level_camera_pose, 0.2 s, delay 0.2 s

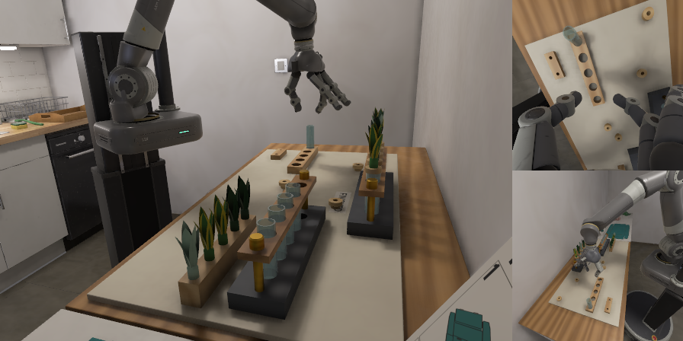R 161 165 1182, 7 99 8, 76 0 -65, 55, tips 0 -40 176, 30 122 159, 0 38 178, -30 124 157. Camera 380, -2 30 95, 100 5 0
R540541546507599508576500435055t500500500i500500500m500500500r500500500

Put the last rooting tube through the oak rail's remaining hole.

R545545569508599510577500436056t500499500i500503497
